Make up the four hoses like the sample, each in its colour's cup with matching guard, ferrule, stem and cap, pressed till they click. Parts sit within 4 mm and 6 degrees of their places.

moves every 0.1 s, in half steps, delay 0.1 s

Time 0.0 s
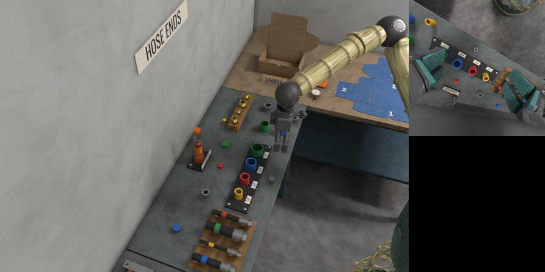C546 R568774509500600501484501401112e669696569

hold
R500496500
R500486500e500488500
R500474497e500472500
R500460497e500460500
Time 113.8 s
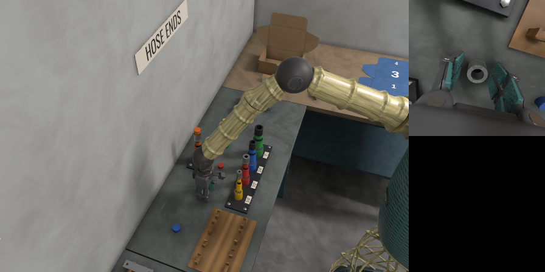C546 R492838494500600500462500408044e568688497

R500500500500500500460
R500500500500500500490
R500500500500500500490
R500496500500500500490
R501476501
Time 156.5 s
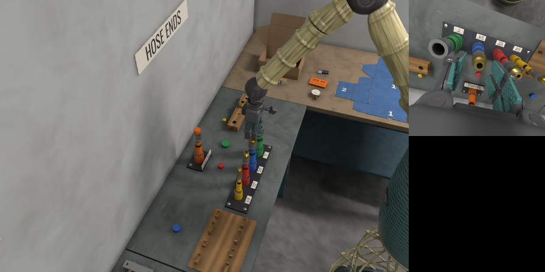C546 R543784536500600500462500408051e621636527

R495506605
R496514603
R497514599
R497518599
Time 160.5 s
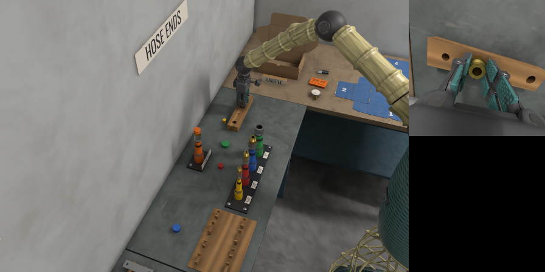C546 R540828630500600500462500407031e617693578

R500428494
R500418489
R503418466
R507420442
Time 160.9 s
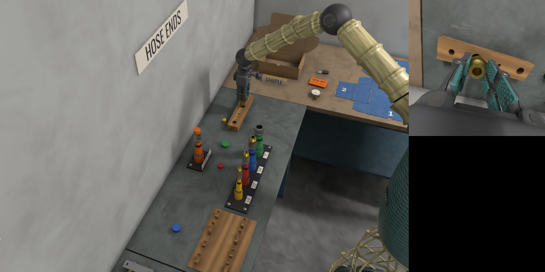C546 R541813628500600500462500408031e621681575

R511422424e525420466
R513424414e527420462
R513428411e524422456
R513430411
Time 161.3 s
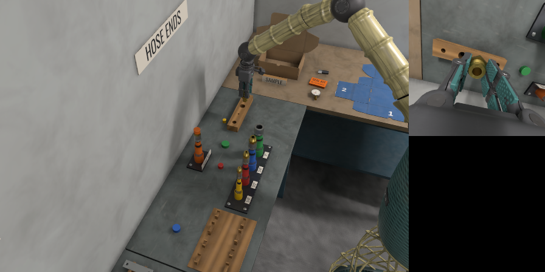C546 R543797612499600500462500408031e627663567

R514434407
R514438404
R515444400
R514448398
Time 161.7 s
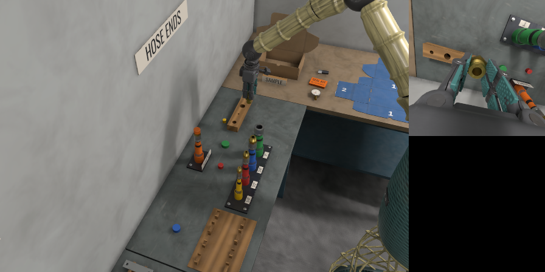C546 R546784592499600500462500408031e631648555

R514456395e518448448
R515464394
R517472392
R515478394
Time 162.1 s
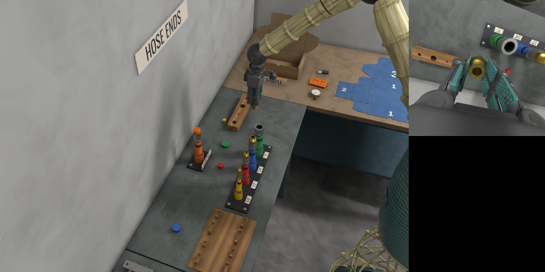C546 R549775570500600500462500408031e634636542

R511486412
R508494438
R504498467
hold
